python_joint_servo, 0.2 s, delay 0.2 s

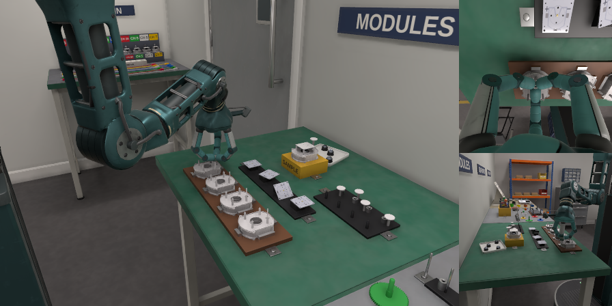R joints -20 -4 113 19 -74 151, 381 146 41, 0 0 -100, -65 -76 0, 4, tips 0 -10 136, 9 5 136, -9 5 136. Torso joints 749. Base. Camera -45 -535 429, 52 75 -42, 82 -58 -2
arm.servo_j([-0.348, -0.067, 1.967, 0.339, -1.285, 2.632])
arm.gripper.move(0.004)
arm.move_thumb(0.000, -0.010, 0.136)
arm.move_index(0.009, 0.005, 0.136)
arm.move_middle(-0.009, 0.005, 0.136)
torso.move(0.749)
base.move(0.000, 0.000, 0.000)

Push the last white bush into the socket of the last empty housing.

arm.servo_j([-0.348, -0.069, 1.959, 0.340, -1.277, 2.629])
arm.gripper.move(0.000)
arm.move_thumb(0.000, -0.009, 0.135)
arm.move_index(0.007, 0.004, 0.135)
arm.move_middle(-0.007, 0.004, 0.135)
